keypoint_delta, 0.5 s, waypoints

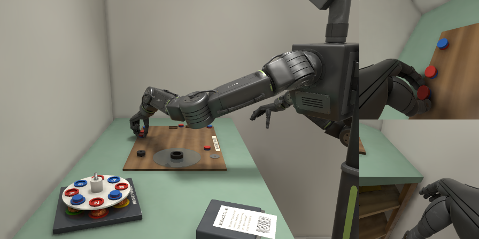R 388 417 1405, -35 93 -3, -58 -20 79, 81, tips 13 -10 103, 18 89 104, 3 90 105, -11 90 102, -24 88 86. L -166 407 1213, 0 100 0, 78 0 -62, 25, tips 12 -20 104, 20 -58 105, 5 -59 105, -8 -34 55, -18 -33 50. Base. Camera 430, 0 27 96, 100 1 0

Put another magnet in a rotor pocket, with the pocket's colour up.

R500500500 L500500500483500514517500486t503473491i498515496m499514495r500500497l501500498 B500500500
